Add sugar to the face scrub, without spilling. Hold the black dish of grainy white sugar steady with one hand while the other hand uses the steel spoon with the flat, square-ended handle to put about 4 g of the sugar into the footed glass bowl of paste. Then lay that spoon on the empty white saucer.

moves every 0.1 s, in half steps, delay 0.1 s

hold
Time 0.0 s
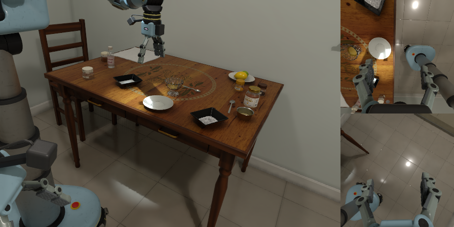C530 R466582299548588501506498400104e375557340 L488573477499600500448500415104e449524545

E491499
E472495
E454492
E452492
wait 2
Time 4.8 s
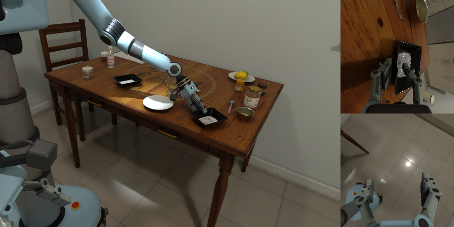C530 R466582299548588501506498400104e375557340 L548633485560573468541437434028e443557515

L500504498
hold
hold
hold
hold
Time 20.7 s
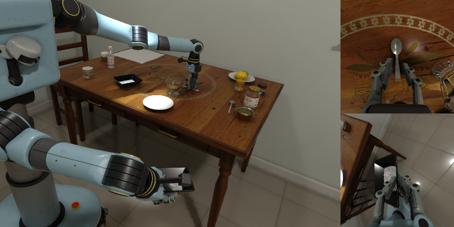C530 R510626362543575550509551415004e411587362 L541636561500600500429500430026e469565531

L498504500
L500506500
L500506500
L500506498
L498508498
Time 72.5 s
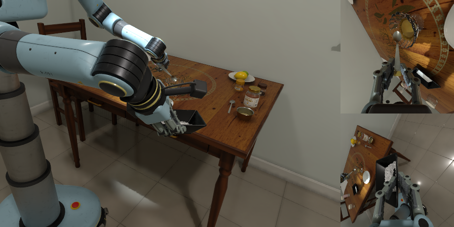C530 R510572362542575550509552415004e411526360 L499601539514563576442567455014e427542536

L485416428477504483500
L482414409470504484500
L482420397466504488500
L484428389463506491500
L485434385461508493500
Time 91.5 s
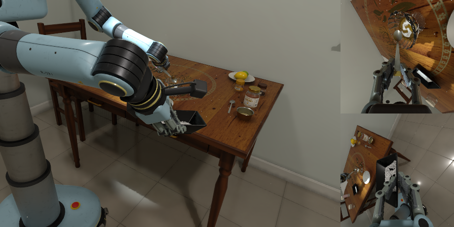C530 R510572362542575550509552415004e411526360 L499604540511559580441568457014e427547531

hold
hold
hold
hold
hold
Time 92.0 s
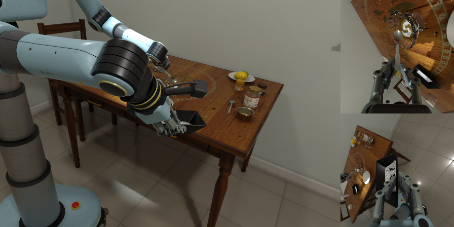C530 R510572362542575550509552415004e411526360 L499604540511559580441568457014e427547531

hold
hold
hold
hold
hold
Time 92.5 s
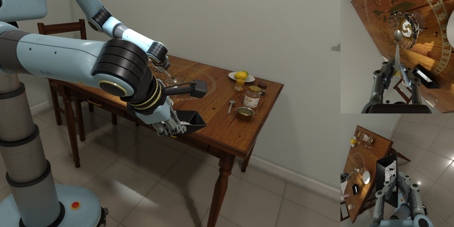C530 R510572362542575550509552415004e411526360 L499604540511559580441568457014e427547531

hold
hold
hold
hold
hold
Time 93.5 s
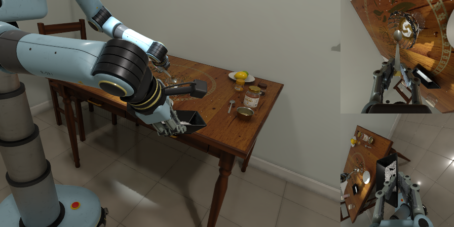C530 R511572362542575550509552415004e411526360 L499603539512560579441568457014e427545532

L495452481491506492500
L493430460483510491500
L491418439478514488500
L491416419474518487500
L493422407472518489500
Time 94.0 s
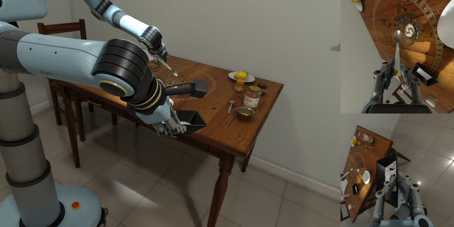C530 R511572362542575550509552415004e411526360 L498590532522567571443568454014e428534543

L494430399469518492500
L497436396469520494500
L500444390468522496500
L502450389466522498500
L505456385465522500500
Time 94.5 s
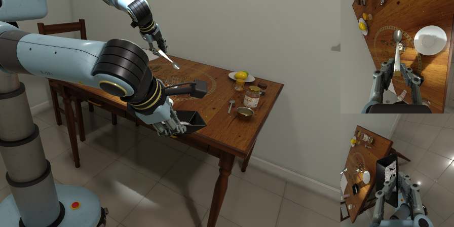C530 R511572362542575550509552415004e411526360 L497572507537580547439559448014e437521549

L507460383465524502500
L510464380465524504500
L510468378464526506500
L515474377464526508500
L517480375464526510500
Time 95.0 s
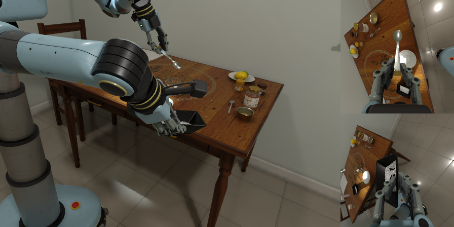C530 R510572362542575550509552415004e411526360 L498562474540591510425539447014e441538533

L519486373465528514500
L520490371467528516500
L522494368468530519500
L523500366472530521500
L525510366476530522500
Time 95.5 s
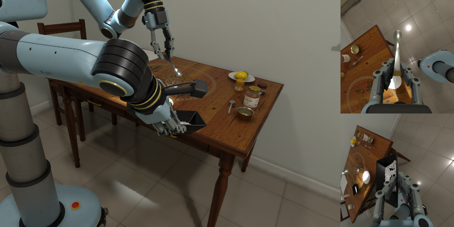C530 R510572362542575550509552415004e411526360 L502560446527594479411515457014e445550509

L524518370477528524500
L521524386482526523500
L520526404488522520500
L514530425493514515500
L509532441498508510500
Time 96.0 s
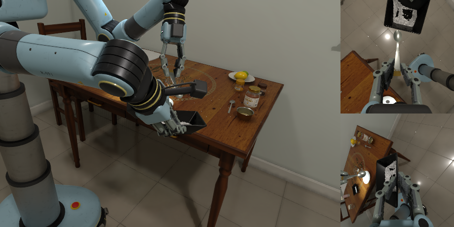C530 R511572362542575550509552415004e411526360 L508565416499592460403490479014e451552477

L504532456499504504500
L500528465502502500500
L500522478
L500514488502500500500
L499508496
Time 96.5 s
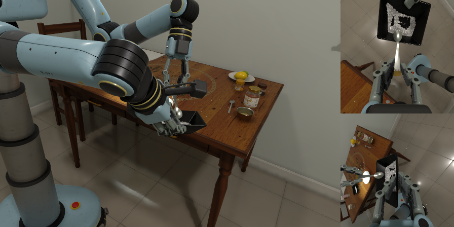C530 R510572362542575550509552415004e411526360 L509572405493592461403485483014e450551465

hold
hold
hold
L504496489516502503500
L510494479526504505500
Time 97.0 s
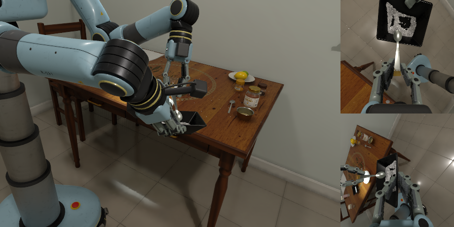C530 R510572362542575550509551415004e411526360 L509574404493592461403485483014e450551465

L507494473516500503500
L502504476496496501500
L497508481483492505500
L497508483478488510500
L498506479479484514500
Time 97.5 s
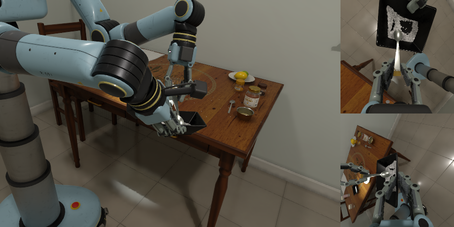C530 R510572362542575550509552415004e411526360 L510574398489593464404481480014e452548458

L496506477481482517500
L500504480484486509500
L505504485488490498500
L510504488492496488500
L510502488493498482500
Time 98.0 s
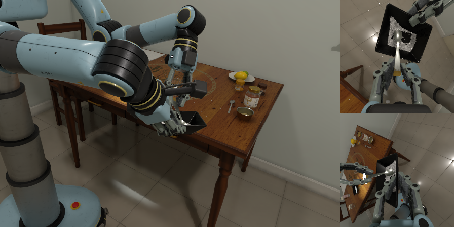C530 R511572362542575550509552415004e411526360 L510576394487586451408471473014e452549461

L512498490494500477500
L512496492495500473500
L512492492495500471500
L509492494495498471500
L505490497490496476500
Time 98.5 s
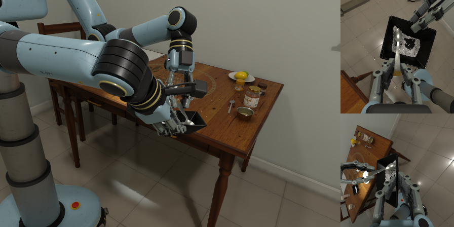C530 R511572362542575550509552415004e411526360 L513576391507584446404491473014e445553461

L497490504485496481500
L492488511482496487500
L492488513481498490500
L492490509485498493500
L495494505489498494500
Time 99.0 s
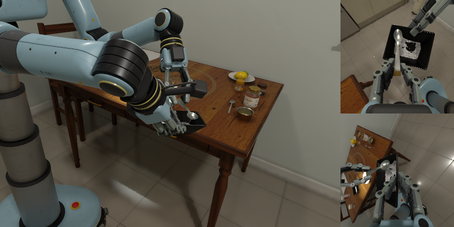C530 R510572362542575550509552415004e411526360 L513573392519575437404500471014e439557467

L496496501
hold
hold
hold
hold
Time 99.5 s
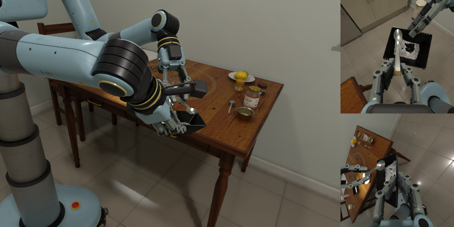C530 R510572362542575550509552415004e411526360 L512572393522572434405501470014e437559470

L495502513508506510500
L491506525518510522500
L492506533526512527500
L494506531528512525500
L495502530530510526500
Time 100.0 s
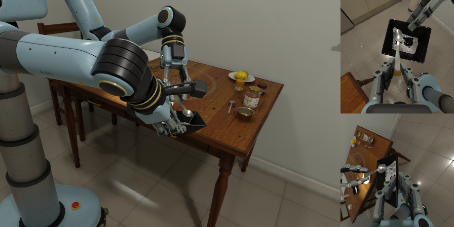C530 R511572362542575550509552415004e411526360 L511573397510580441403493475014e443556470

L495502526530510524500
L499500516533508520500
L501498506532508516500
L503496492524506511500
L501498484511502506500
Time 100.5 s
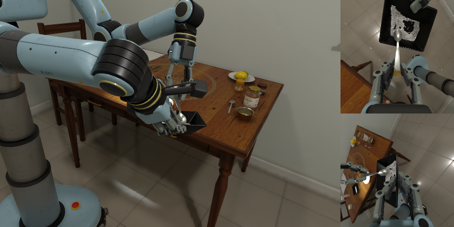C530 R511572362542575550509552415004e411526360 L511574402489593464404481479014e453548461

L500504480495496505500
L498508479483490505500
L496510477478486508500
L496508475479486506500
L500506478484490497500
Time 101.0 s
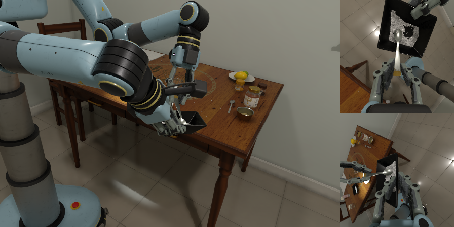C530 R511572362542575550509552415004e411526360 L511576396485590460406474476014e454546458

L506504481490494486500
L509500485492496478500
L510496488493498474500
L512494490491498472500
L512494492491498472500
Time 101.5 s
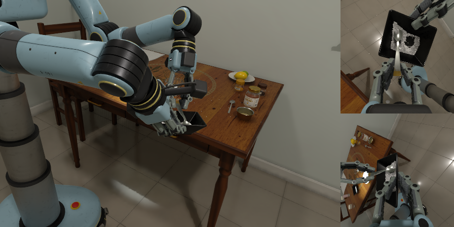C530 R510572362542575550509552415004e411526360 L512576391500586450405484473014e448551460

L507492497490498476500
L500488502488496479500
L494488509484496485500
L490488512482496489500
L490488510483498491500
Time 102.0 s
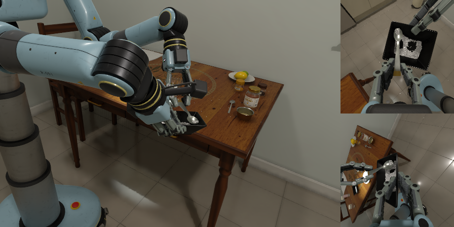C530 R510572362542575550509552415004e411526360 L513574391516580442404498472014e442556464

L493492505489498494500
L498494502
L498498500498500500500
hold
hold
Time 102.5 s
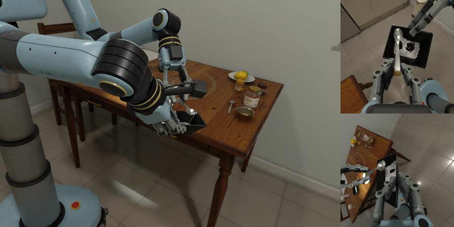C530 R510572362542575550509552415004e411526360 L512573393520574436405500470014e438558469

hold
L487500506503500515500
L472500509507502528500
L468500510510502536500
L468500510512502537500
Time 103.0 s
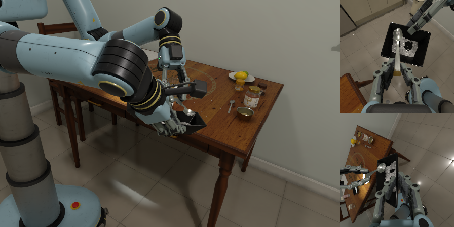C530 R510572362542575550509552415004e411526360 L510573394513577437405492471014e440557469

L470498509511500539500
L472500507511498539500
L475500504507498538500
L478500500501496537500
L480500496497496538500
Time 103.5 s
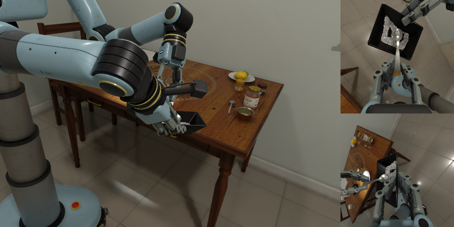C530 R511572362542575550509552415004e411526360 L502573395485582445413462468014e448553466

L481500494495494538500
L481500492495494538500
L483500493493492535500
L489504492497494528500
L497510493499496518500
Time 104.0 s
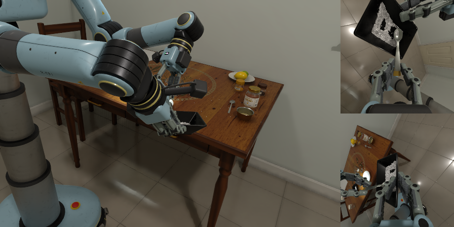C530 R510572362542575550509552415004e411526360 L498573394464572441430437465014e452550466

L512508492500498510500
L524504492503500505500
L532498494
L533494496504500499500
L533494498
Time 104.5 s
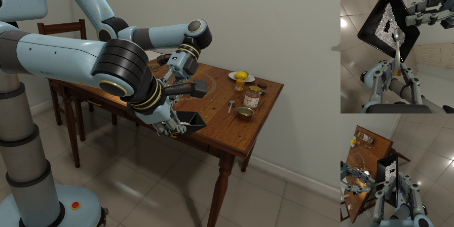C530 R511572362542575550509552415004e411526360 L501575392458569441437431464014e457546463

L529496499505500497500
L527500499503502492500
L523500498502502488500
L516500499502504478500
L508502501504506468500
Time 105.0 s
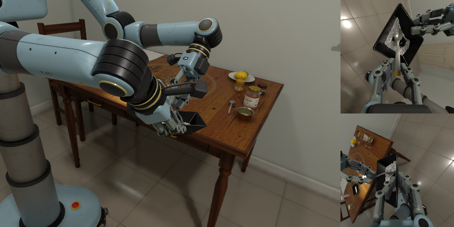C530 R511572362542575550509552415004e411526360 L509575391461573444433436463014e461541460

L502504500505508464500
L502504498505508464500
L504502499503508464500
L506502499503506462500
L509500498503506462500
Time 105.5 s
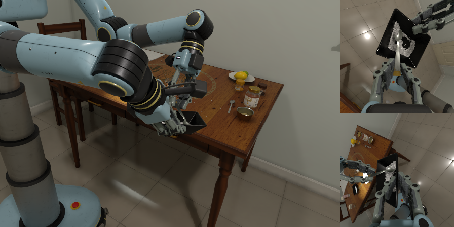C530 R510572362542575550509552415004e411526360 L511576391480583447416458466014e455546460

L509498496501506462500
L509498496501504464500
L509498498501502464500
L504494501496502469500
L499492506490500476500
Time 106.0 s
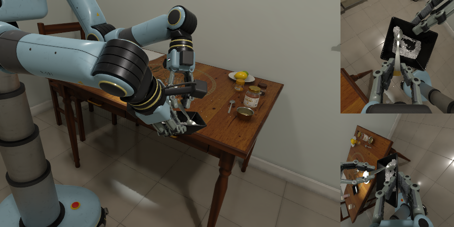C530 R511572362542575550509552415004e411526360 L514575390509585448405491470014e444553460

L494488509487498483500
L492488513484498487500
L492488511485500491500
L495492507491500494500
L497496504
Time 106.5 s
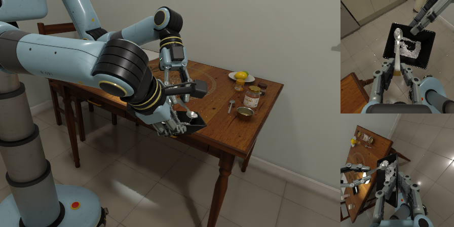C530 R510572362542575550509552415004e411526360 L512573393519577440405500470014e439557466

L498500502498500500500
hold
hold
L500498500
hold
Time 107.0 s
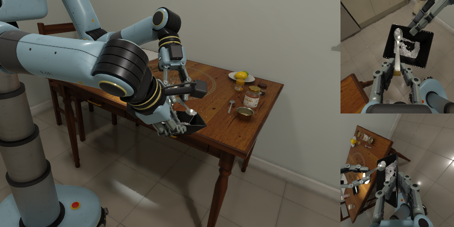C530 R510572362542575550509552415004e411526360 L512573393520576438405500470014e439558468

hold
hold
hold
L497498506498498498500
L496498511497496495500
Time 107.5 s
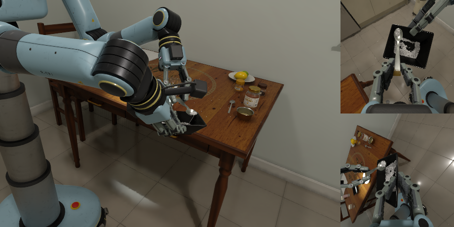C530 R510572362542575550509552415004e411526360 L512573393520576438405500470014e439558468

L494498521495494493500
L492498531494490491500
L487498548494486491500
L484500564494482491500
R498500502 L481504582495478493500
